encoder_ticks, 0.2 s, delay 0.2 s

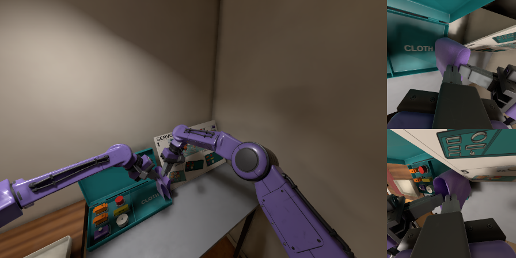R joints 114 1 37 50 21 -85 24, 608 4 944, -17 48 -86, 28 -81 -51, 2. L joints 107 33 70 85 -44 -62 79, 594 44 945, 17 -49 -86, 28 -81 52, 2. Torso joints 682. Base. Camera 139 -22 1426, 85 -21 -47, -24 -97 0
3349,2061,2471,2612,2289,1084,2317,2,3271,2418,2848,3021,1551,1342,2950,2,682,0,0,2048

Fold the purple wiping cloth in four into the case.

3322,2020,2464,2601,2276,1127,2313,5,3245,2472,2827,3059,1520,1388,2905,5,682,0,0,2048
